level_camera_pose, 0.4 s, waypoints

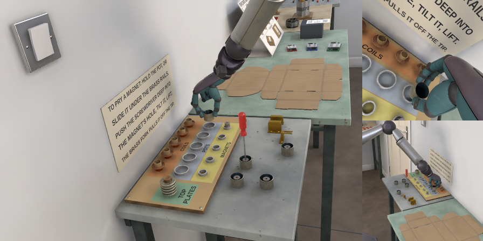R 12 500 1035, 0 100 -1, -93 1 36, 26, tips 15 26 124, 24 66 126, 6 68 125, -10 42 56, -22 42 51. Base. Camera 554, -7 44 89, 99 15 0
R503625509500600499407501536026t500500500i500500500m500500500r500500500l500500500 B500500500

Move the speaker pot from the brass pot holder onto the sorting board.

R502628509500600500407500536012t500510498i499494499m500497499
